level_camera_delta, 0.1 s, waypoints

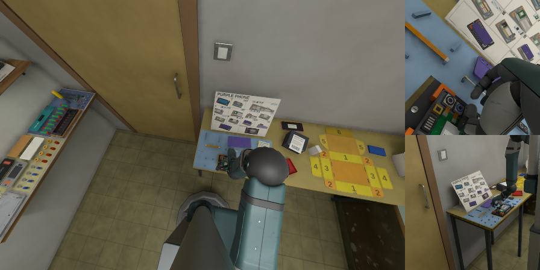R 175 888 236, 2 100 7, 21 -7 98, 4, tips 18 34 103, 18 63 108, 6 43 74. Base. Head 100 66. Camera 909, 0 91 41, 100 0 0

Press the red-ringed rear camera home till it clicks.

R500505500500500500504t500495506i500500500m500500500 B500500500 E499500
